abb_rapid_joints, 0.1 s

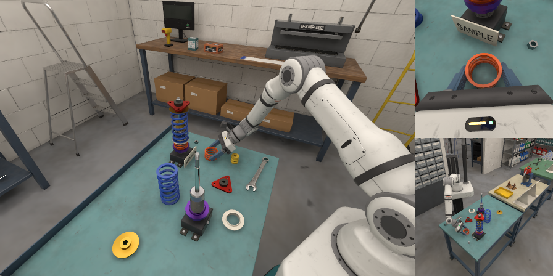R joints 15 63 88 76 50 38, 699 -2 22, 33 68 -66, 89 -45 0, 66. Torso joints 476. Camera 112 446 652, 66 -47 -59, -56 -82 3
MoveAbsJ [15.1,62.9,88.4,75.9,49.7,38.4], vmax, fine, tool0;
g_MoveTo 66.2;
Set_torso [476.5];

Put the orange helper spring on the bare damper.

MoveAbsJ [15.1,63.0,88.3,75.9,49.7,38.4], vmax, fine, tool0;
g_MoveTo 55.2;
